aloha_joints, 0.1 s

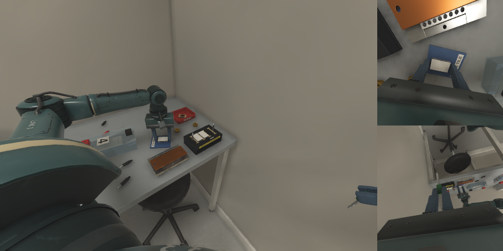R joints 112 70 -106 124 118 -49 -25, 409 -147 190, 21 67 -71, -95 32 2, 10. L joints 68 76 -75 100 84 -85 63, 423 428 26, 1 0 -100, -64 77 -1, 52. Torso joints 315. Base. Head 36 37. Camera 100 51 457, 65 47 -60, 58 -81 0
[1.193, 1.331, -1.302, 1.737, 1.460, -1.478, 1.099, 0.47, 1.962, 1.215, -1.842, 2.156, 2.053, -0.857, -0.437, 0.09, 0.315, 0.000, 0.000, 0.000, 0.623, 0.643]

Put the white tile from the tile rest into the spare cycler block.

[1.193, 1.331, -1.301, 1.738, 1.460, -1.479, 1.099, 0.29, 1.962, 1.215, -1.842, 2.156, 2.053, -0.857, -0.437, 0.00, 0.315, 0.000, 0.000, 0.000, 0.622, 0.643]
